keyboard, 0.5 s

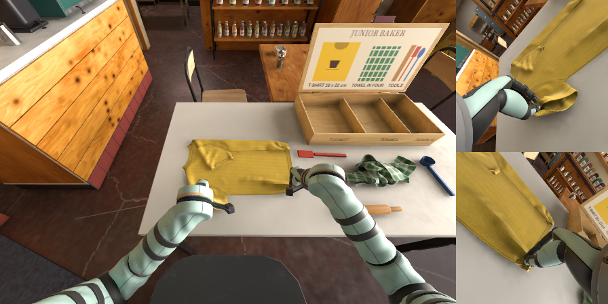R 227 564 270, 0 99 -10, 2 10 99, 0, tips 10 35 105, 15 39 104, 4 41 105. L -74 542 211, 0 100 -8, 16 -8 -98, 0, tips 14 -37 102, 18 -47 104, 3 -45 103. Base. Head 0 46. Camera 1355, 0 80 60, 100 0 0

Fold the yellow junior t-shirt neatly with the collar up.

R> d1 r6 w7 k2 L> r14 w15 k2 e1
